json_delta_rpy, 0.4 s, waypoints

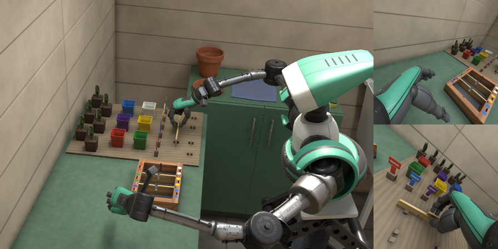R 526 -318 920, 10 -1 -99, 99 -9 10, 12, tips 15 32 124, 23 60 125, 6 59 125, -10 40 66, -22 39 59. L 635 253 983, -25 -65 -72, -93 37 0, 96, tips 15 12 123, 21 -106 124, 4 -106 125, -13 -107 122, -28 -104 102. Base. Camera 495 1381 1964, 0 -85 -52, -100 -4 7

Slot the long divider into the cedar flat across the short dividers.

{"right": {"position": {"x": -0.2, "y": 0.0, "z": -1.9}, "grip": 0.00, "thumb": {"thumb_x": 0.1, "thumb_y": 6.0, "thumb_z": 0.0}, "index": {"index_x": 0.1, "index_y": -7.9, "index_z": 0.1}, "middle": {"middle_x": 0.0, "middle_y": -7.9, "middle_z": 0.1}, "ring": {"ring_x": -0.1, "ring_y": -0.2, "ring_z": -0.2}, "little": {"little_x": 0.2, "little_y": 0.0, "little_z": 0.0}}, "left": {"position": {"x": -0.1, "y": 0.0, "z": 0.1}}}
